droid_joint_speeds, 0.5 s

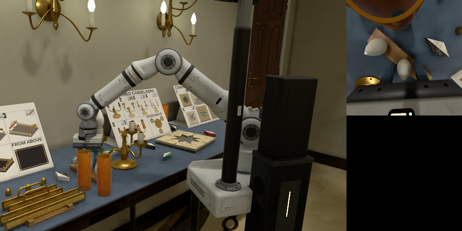R joints -68 47 82 0 50 82, 295 588 834, 0 1 -100, 23 97 1, 47. Torso joints 449. Base. Camera -933 681 1333, 91 -34 -23, -34 -94 4

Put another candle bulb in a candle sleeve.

[0.00, 0.00, 0.00, 0.00, 0.00, 0.00, 0.73, 0.000, 0.000, 0.000, 0.000]
